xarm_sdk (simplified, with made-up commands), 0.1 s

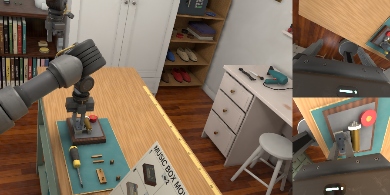R 515 -43 72, 0 0 -100, 97 -25 0, 21. L 546 319 278, 0 0 -100, 0 -100 0, 110. Base. Camera -24 -1012 910, 59 63 -51, 79 -58 20
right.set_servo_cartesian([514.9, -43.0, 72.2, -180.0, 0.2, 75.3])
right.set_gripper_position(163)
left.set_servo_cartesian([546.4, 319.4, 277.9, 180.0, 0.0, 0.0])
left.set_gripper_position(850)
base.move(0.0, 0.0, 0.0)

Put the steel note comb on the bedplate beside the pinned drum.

right.set_servo_cartesian([515.1, -42.9, 72.0, -180.0, 0.1, 75.2])
right.set_gripper_position(241)
left.set_servo_cartesian([546.3, 319.4, 277.9, 180.0, 0.0, 0.0])
base.move(0.1, 0.0, 0.0)
